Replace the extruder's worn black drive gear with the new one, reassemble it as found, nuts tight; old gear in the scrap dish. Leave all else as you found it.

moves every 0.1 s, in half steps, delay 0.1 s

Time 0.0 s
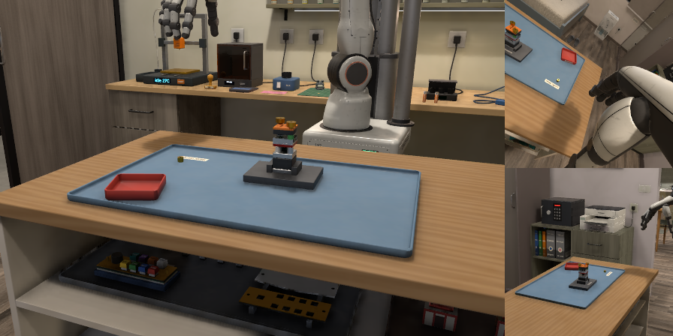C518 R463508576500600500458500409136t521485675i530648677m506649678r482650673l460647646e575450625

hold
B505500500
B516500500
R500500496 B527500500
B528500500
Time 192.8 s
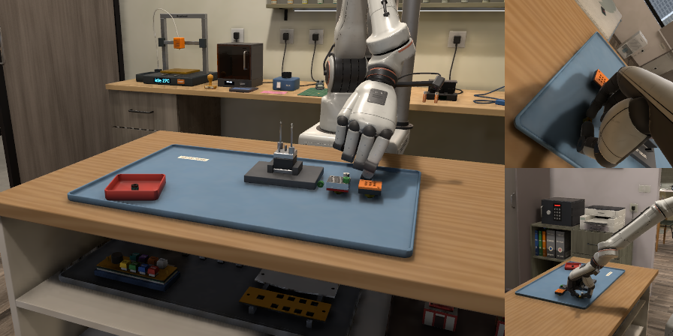C518 R557577475484599505469500405000t525551654i526581656m509561597r486557586l470557578e572454591

Rm500501497r499501497l500501497
hold
Rm500502498r499502498
hold
R500496502
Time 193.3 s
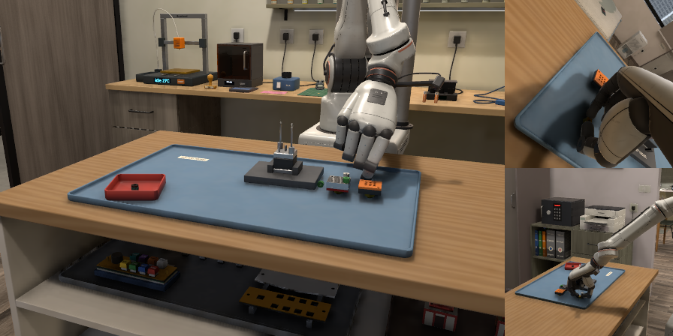C518 R557577475484599505469500405000t525551654i526581656m509563592r486559582l470558574e572454591

R500490502
R500480502
R498460502
R496440502500502500500
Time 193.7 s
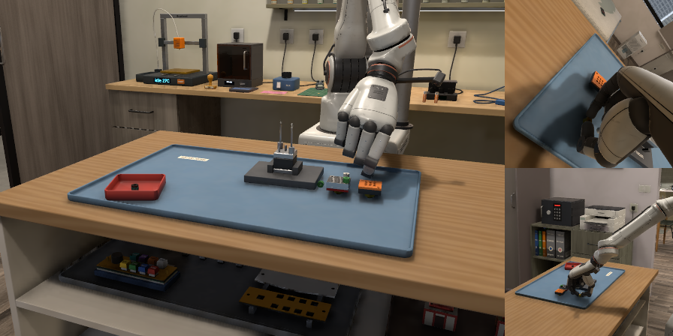C518 R557575475484599505469500405000t525551654i526581656m509563592r486559582l470558574e572454592

R490418501m500500499r500501499l500501500
R484406502500504500500t500504498i501496498l500501499
R468402501500504500500m500500498r500502498
R450414501502504500500t500505498i501495498l500500499
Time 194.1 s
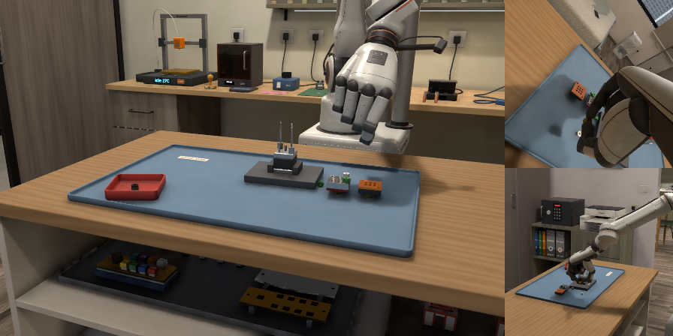C518 R555559475484599504467499406000t525551654i526581656m509563591r486560581l469559574e572452600

R428432502502504500500t501506498i501494497
R412454501502504500500i501493497m500501499
R401476501500506500500t501507497
R400494501t500508497i501492497
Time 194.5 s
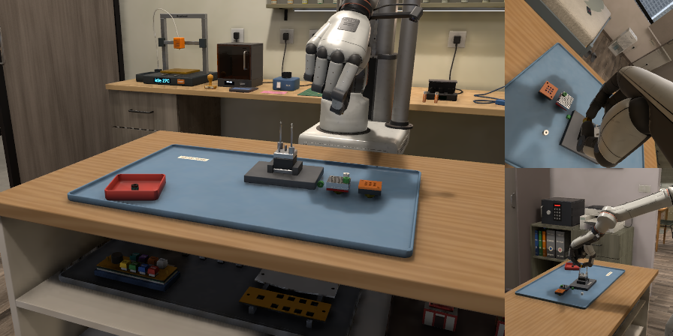C518 R538543475485599506464500407000t525552654i526580656m509564589r486561580l469559573e570451604

R398504501500504502500r500500499l501501499
R404516502500506502500
R434540503
R466564504498502502500t501508497i501492496
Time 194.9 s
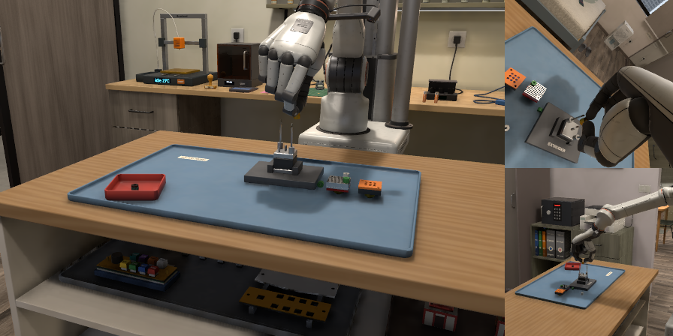C518 R517546475486599507461501408000t524553654i526579657m509564589r486561579l469560572e567452599

R488562501
R500544502
R502522504
R502506502
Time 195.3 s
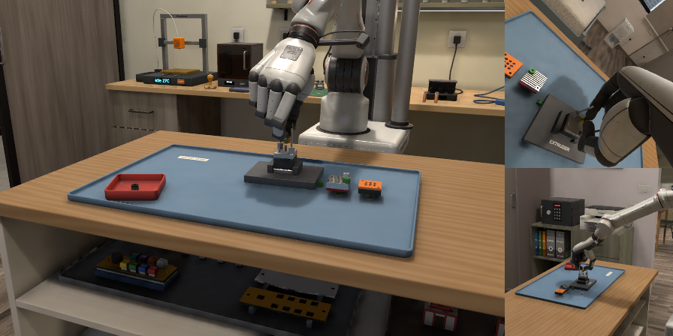C518 R514557476485599506460500408000t524553654i526579657m509564589r486561579l469560572e564453595

hold
hold
hold
R498496504
R498494504
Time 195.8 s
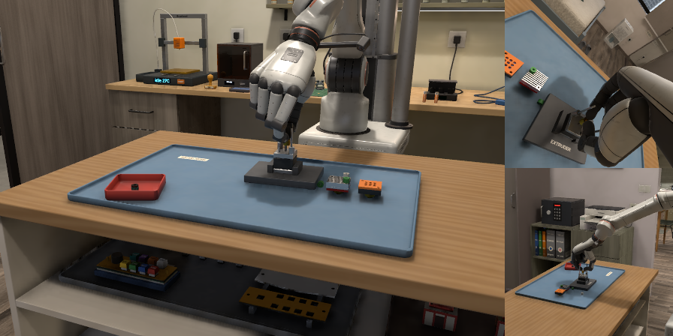C518 R514558476485599506460500408000t524553654i526579657m509564589r486561579l469560572e564454594

R498496504
R500500502
R500504502
R500506502
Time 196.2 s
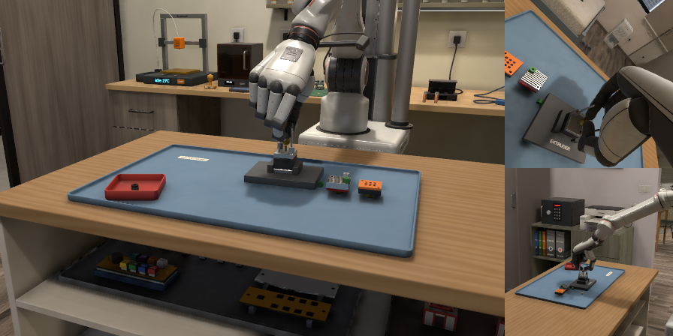C518 R514558476485599506460499408000t524553654i526579657m509564589r486561579l469560572e564453595

R500508502
R500508502
hold
hold
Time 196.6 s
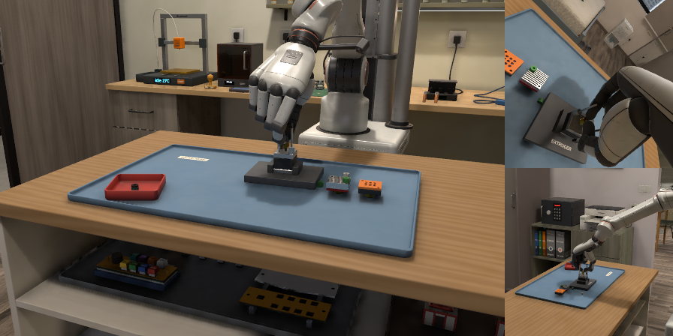C518 R514559476485599506460499408000t524553654i526579657m509564589r486561579l469560572e564454594

hold
R500508504t503511495i502489494
R500512504t503513494i503487493
R500516502
R500516502
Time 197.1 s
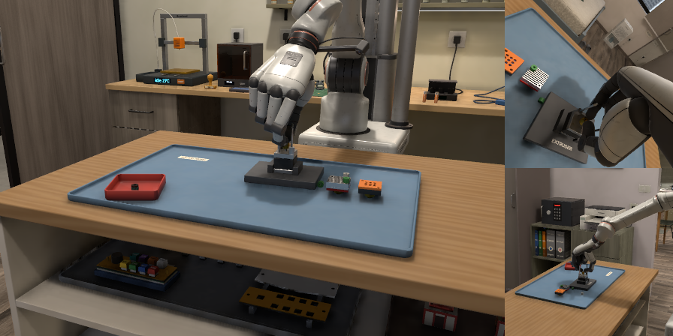C518 R514560476485599506460499408000t524553654i526579657m509564589r486561579l469560572e564454594

R500516504
R500518504
hold
R500518504
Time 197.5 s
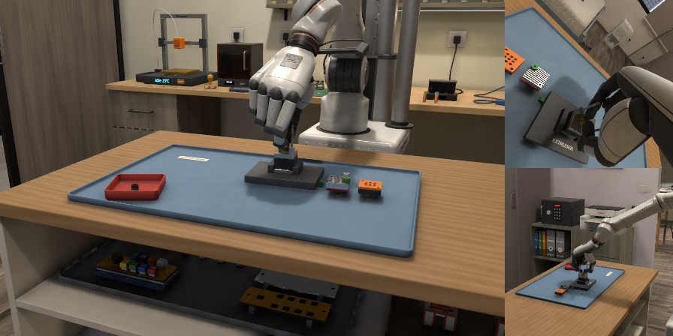C518 R514561476484599506460499408000t524553654i527579657m509565589r486561579l469560572e564454593

hold
hold
hold
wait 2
R501514506
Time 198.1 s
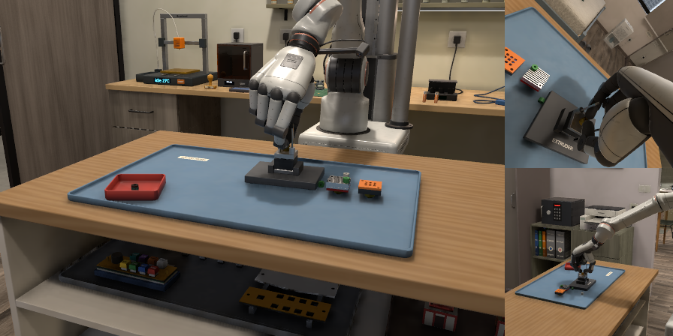C518 R514561475484599506460499408000t524553654i527579657m509565589r486561579l469560572e564454593

R501508508
R501502508
R501498508
hold
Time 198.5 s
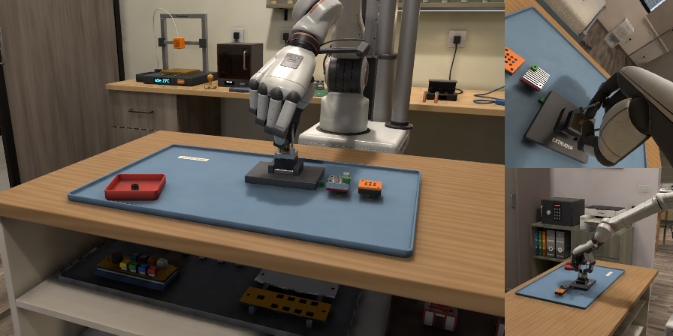C518 R514561475485599507460500408000t525554655i527579657m509565589r486561579l469560572e564454593

hold
hold
R500498502500500500500
hold
hold
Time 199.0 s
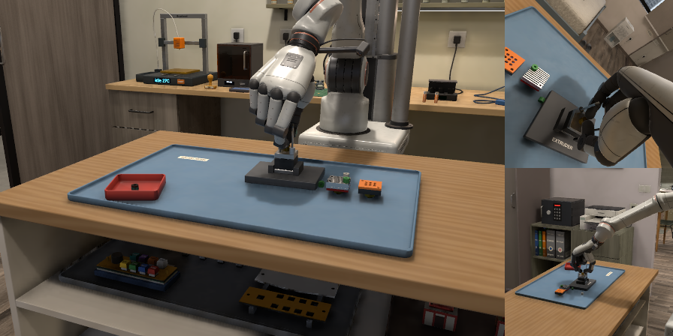C518 R514560475485599507460500408000t525554655i527579658m509565589r486561579l469560572e564454593

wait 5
Rt501509495i501490494
Rt500503499i500497499
R499500506t500499500i500501500
R499500506498500500500t500498500i500502500
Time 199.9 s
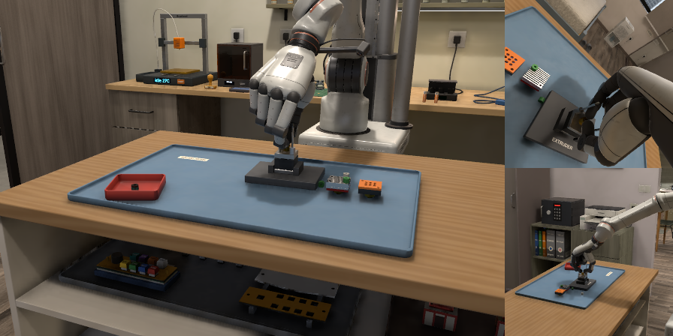C518 R514560475485599507460500408000t525554655i527579658m509565589r486561579l469560572e564454593

Rt500497500i500503500r501500500l499500500
Rt500497500i500503500
R500500504t500493500i500506500m500499503r500499502l500499502
Rt500493500i499506500m500497510r499498506l501499504
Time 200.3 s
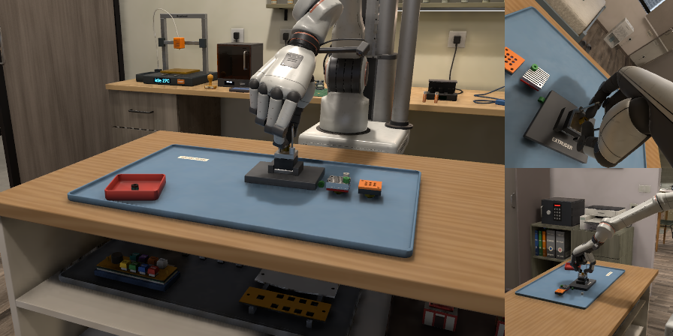C518 R514560476484599506460500408000t525552655i527582658m509565589r487561579l468560572e564454593

Rt499496500i498504499m500498509r499498505l502497507
Rm499498514r500498509l502496506
Rm499501511l501498506
Rt500501500m500500507r500499507l500499505
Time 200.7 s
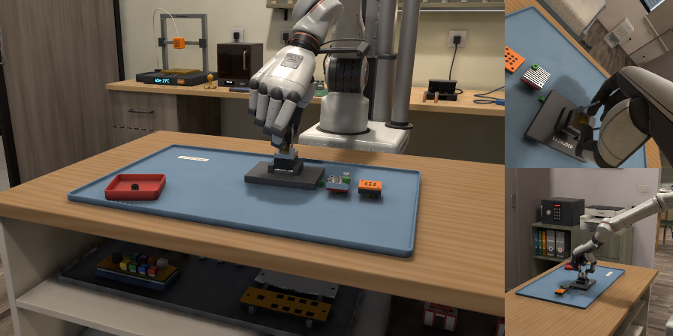C518 R514561476485599507460500408008t524545655i525588657m509562600r486558586l470556579e564454593

Ri500499500m500500501r499500503l500500503
Rr499500502l501500502
Rm500500499r500500501
Rm500500499
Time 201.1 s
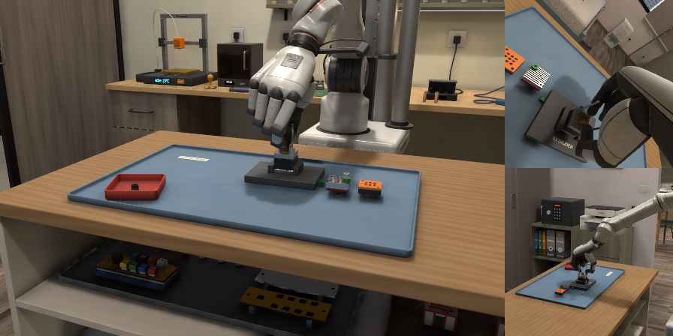C518 R514561476484599506460499408007t524546655i525588657m509562606r486557593l470555584e564454594

hold
hold
hold
hold
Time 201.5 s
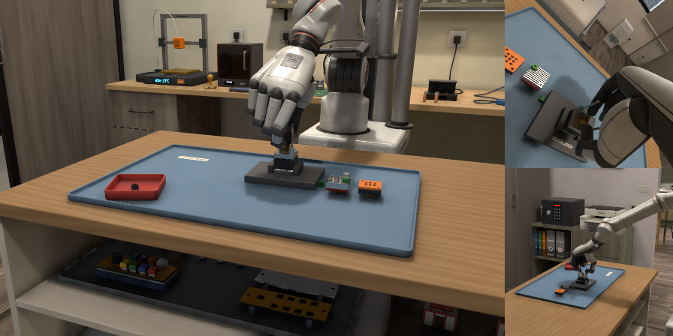C518 R514561476484599506460499408007t524546655i525587657m509562605r486557594l470555584e564454594

Rt500500499
hold
hold
hold
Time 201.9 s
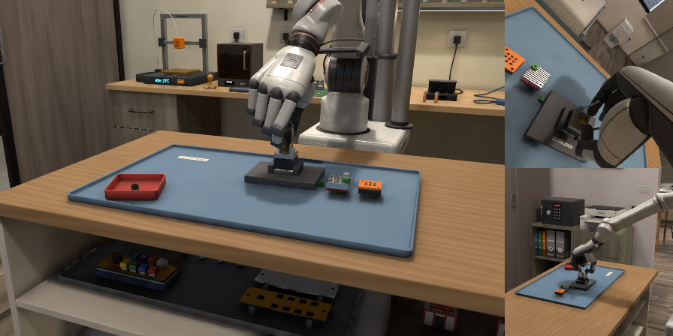C518 R514561476484599506460499408007t524546654i525587657m509562605r486557594l470555584e564454594

Rt500500501
hold
hold
hold
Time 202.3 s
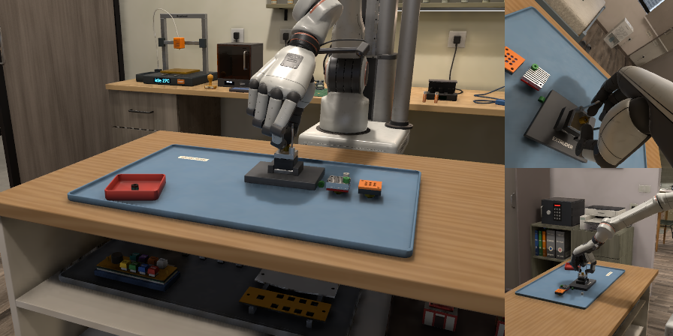C518 R514561476484599506460499408007t524546655i525587657m509562605r486557594l470555584e564454594

hold
R500504502t500503500i500497500
R502508500t500505500i500495500
Ri500495500
Rt500503500i500496501
R500504504t500503500i501496501
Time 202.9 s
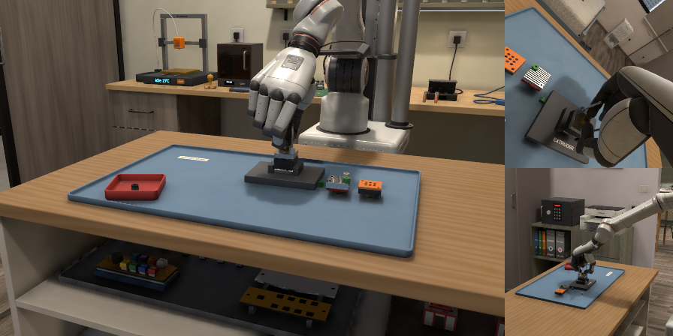C518 R514561475484599506460499408001t525550655i526583656m509562605r486557594l470555584e564454593

Rt500503500i501496501
Rt500504500i500500501
Rt500503498i500497498m500500499r500500499
Rm500500497r500500497l500501498
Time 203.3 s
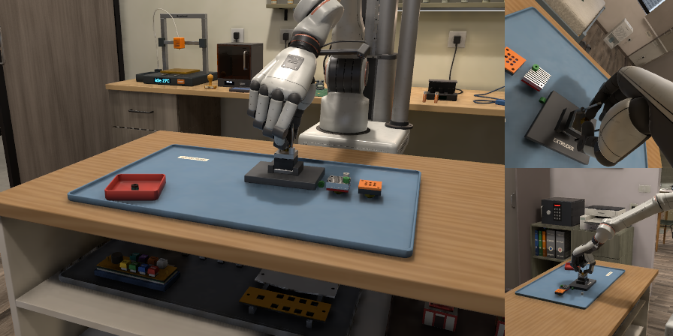C518 R514561475484599506460499408000t524553655i526580657m509562605r486557594l470555584e564454593

Rm500500496r500500496l500501497
Rm500500496l500501497
hold
Rt501502499m500500498r500501498l500500499
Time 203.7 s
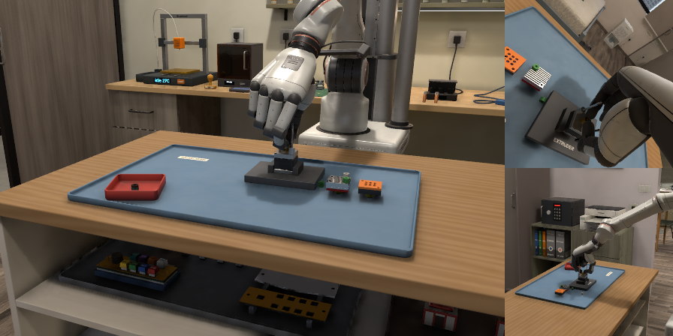C518 R514561475484599506460499408000t524553654i526580656m509562601r486557590l470556581e564454593

hold
hold
hold
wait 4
R500506502
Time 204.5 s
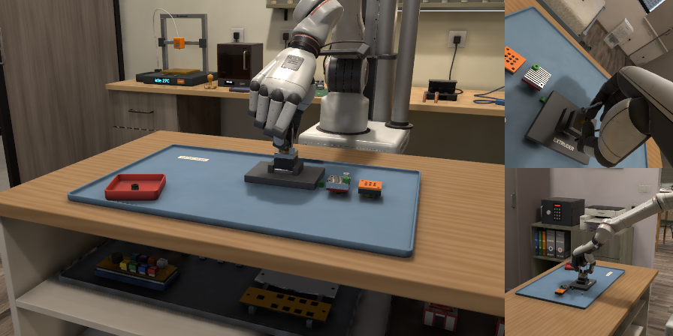C518 R514561475484599506460499408000t524552654i526580656m509562599r486558588l469556580e564454593

R500512502l501500499
R500514504
R500518504
hold
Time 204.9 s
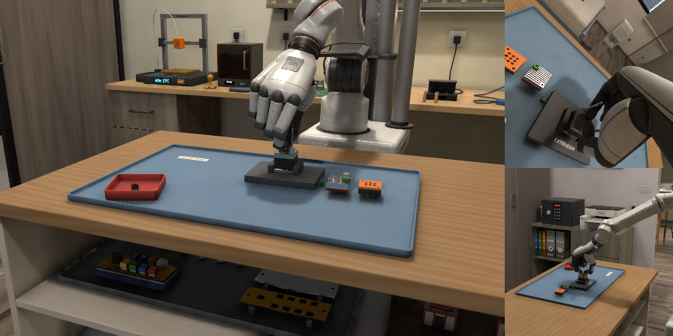C518 R514562475484599505460499408000t525552654i526580655m509562599r486558588l470556580e564454593

hold
hold
R498508504
R498504504
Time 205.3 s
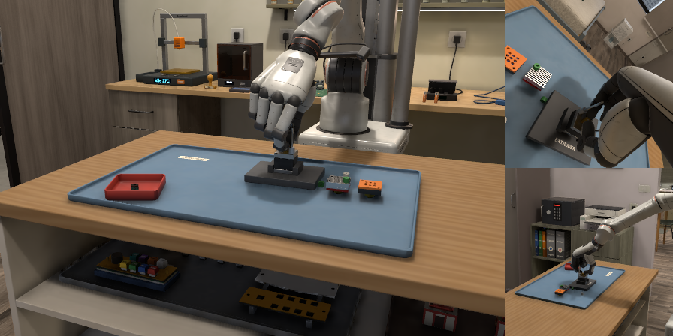C518 R514562475484599505460499408000t524552653i526580655m509562599r486558588l470556580e564454593

R500502504
R500498504
hold
hold
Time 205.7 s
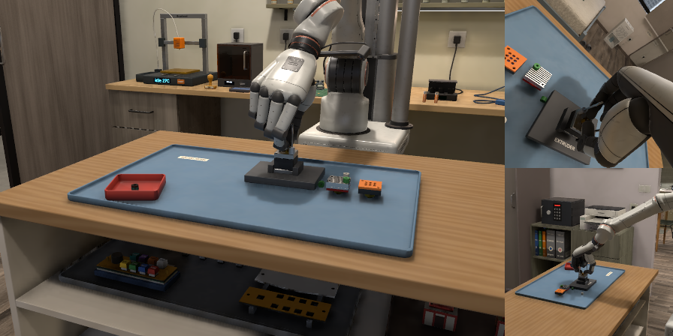C518 R514562476484599506460499408000t525553654i526580656m509562599r486558588l470556580e564454593

hold
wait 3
Rt500502500
Rt500501500i500499500
Rt500499500i500501500
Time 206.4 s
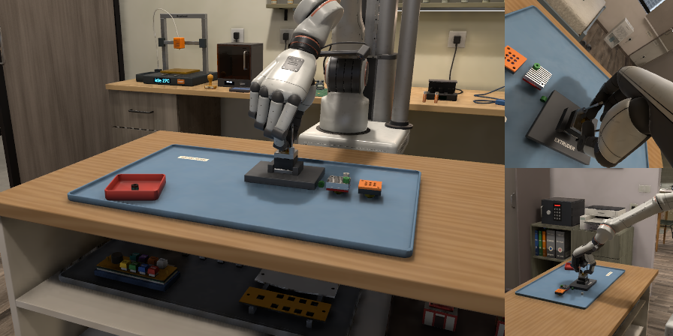C518 R514562476484599506460499408000t525552654i526580656m509562599r486558588l470556580e564454593

Rt500498500i500502500
Rt500497500i500502500
Rt500497500i499503500
Rt500495500i499505500m500500501r500500501l500500501
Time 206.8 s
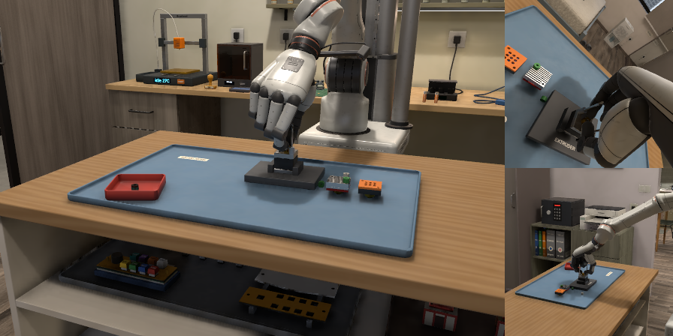C518 R514562476485599506460499408000t525551654i526581656m509562599r486558588l470556580e564454593

Rm500500503r500500503l500500502
Rt500498501i500504501l500500502
Ri500502501m500500503r499500503l500500502
Rm500500503r500500503l500500502
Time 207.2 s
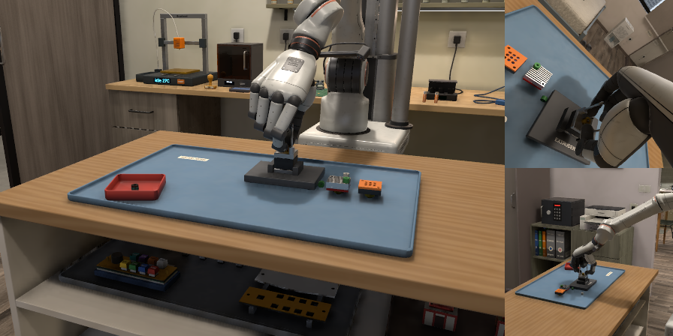C518 R514562476484599506460499408007t525546654i525587656m509562602r486558590l470556581e564454593

R500496502m500500503r500499502
Rr500499502l501499502
hold
hold
R498484502t500498500i500501500
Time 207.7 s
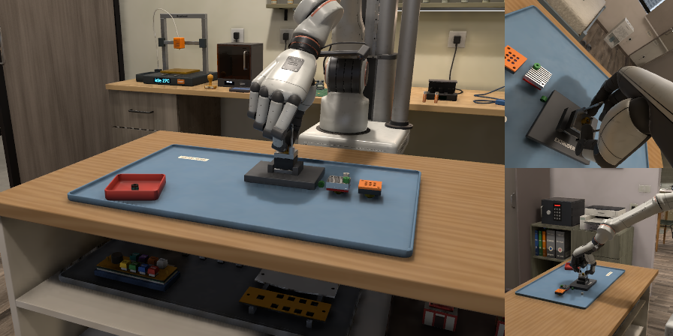C518 R514562476484599506460499408007t524546655i525588657m509562605r486557594l470556584e564454593

R498466502
R500442502
R504428502i499500500
R528430503500498496500
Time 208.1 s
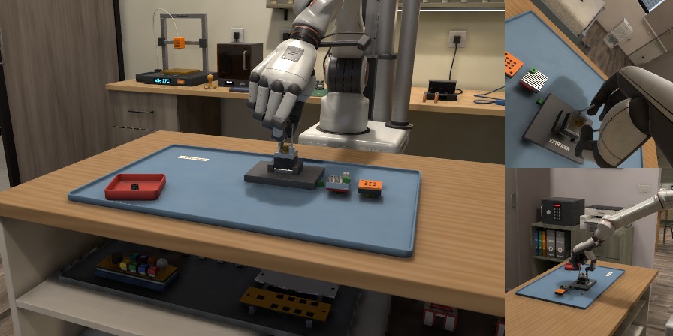C518 R514555476484599506460499408009t524545655i525588657m509562605r486557594l470555585e565453596

R555446504499496494500
R577470504499496492500
R589492505499496490500
R587520507499494490500
